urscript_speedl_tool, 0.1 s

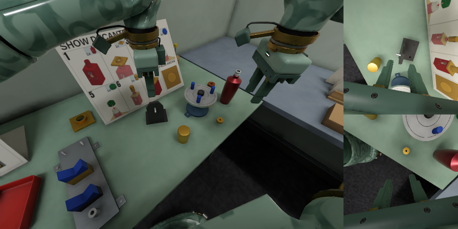R 228 224 260, 1 100 0, 8 -1 100, 36. L -62 229 288, -1 100 -1, -20 1 98, 32. Base. Camera 1208, 0 77 64, 100 0 0

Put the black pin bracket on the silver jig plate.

speedl(in_tool([0.000, 0.000, 0.000, 0.00, 0.00, 0.00]), a=5) # right
rq_move(171) # right
speedl(in_tool([0.000, 0.003, -0.001, 0.00, 0.00, 0.00]), a=5) # left
rq_move(180) # left
set_base([0.000, 0.000, 0.00])
